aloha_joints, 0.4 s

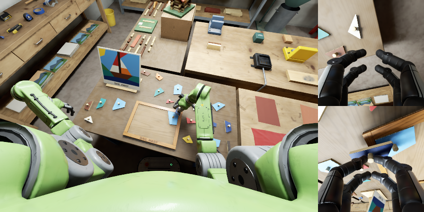R joints 0 -31 60 77 160 114 1, 467 -121 82, 22 29 -93, -82 58 -1, 9, tips 18 -13 146, 18 12 146, -18 8 144, -18 -7 144. L joints 50 5 50 53 52 -137 -31, 386 562 110, 0 0 -100, -84 54 0, 18, tips 18 17 146, 18 -17 146, -18 -16 146, -18 16 146. Torso joints 812. Base. Head 0 62. Camera 96 2 780, 47 0 -88, 0 -100 0
[0.873, 0.081, 0.880, 0.917, 0.910, -2.394, -0.534, 0.14, 0.018, 0.017, 0.146, 0.018, -0.017, 0.146, -0.018, -0.016, 0.146, -0.018, 0.016, 0.146, -0.005, -0.537, 1.045, 1.349, 2.785, 1.982, 0.017, 0.07, 0.018, -0.013, 0.146, 0.018, 0.012, 0.146, -0.018, 0.008, 0.144, -0.018, -0.007, 0.144, 0.812, 0.000, 0.000, 0.000, 0.005, 1.081]

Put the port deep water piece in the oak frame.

[0.873, 0.091, 0.845, 0.942, 0.910, -2.394, -0.535, 0.14, 0.018, 0.016, 0.146, 0.018, -0.017, 0.146, -0.018, -0.017, 0.146, -0.018, 0.017, 0.146, -0.217, -0.556, 1.102, 1.274, 2.786, 2.114, -0.401, 0.00, 0.018, -0.009, 0.145, 0.018, 0.007, 0.144, -0.018, 0.007, 0.144, -0.018, -0.007, 0.144, 0.816, 0.000, 0.000, 0.000, 0.007, 1.079]
